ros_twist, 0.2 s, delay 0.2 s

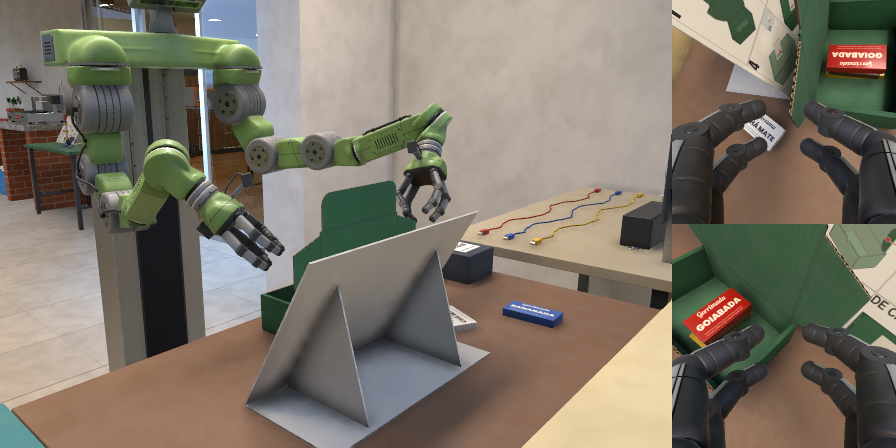R 611 -157 180, 62 43 -66, 66 -73 16, 30, tips 18 -23 147, 18 23 146, -18 23 146, -18 -23 146. L 701 193 215, 30 -61 -73, -95 -19 -24, 29, tips 18 23 147, 18 -22 147, -18 -22 147, -18 23 147. Base. Camera 1400 -824 484, -66 71 -23, 73 68 -1

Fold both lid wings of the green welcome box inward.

right_twist: {linear: {x: 0.054, y: -0.068, z: 0.036}, angular: {x: -0.12, y: -0.01, z: 0.54}}
right_gripper: {position: 0.030}
right_thumb: {thumb_x: 0.000, thumb_y: 0.000, thumb_z: 0.000}
right_index: {index_x: 0.000, index_y: 0.000, index_z: 0.000}
right_middle: {middle_x: 0.000, middle_y: 0.000, middle_z: 0.000}
right_ring: {ring_x: 0.000, ring_y: 0.000, ring_z: 0.000}
left_twist: {linear: {x: 0.000, y: 0.000, z: 0.000}, angular: {x: 0.00, y: 0.00, z: 0.00}}
left_gripper: {position: 0.029}
left_thumb: {thumb_x: 0.000, thumb_y: 0.000, thumb_z: 0.000}
left_index: {index_x: 0.000, index_y: 0.000, index_z: 0.000}
left_middle: {middle_x: 0.000, middle_y: 0.000, middle_z: 0.000}
left_ring: {ring_x: 0.000, ring_y: 0.000, ring_z: 0.000}
cmd_vel: {linear: {x: 0.000, y: 0.000}, angular: {z: 0.00}}
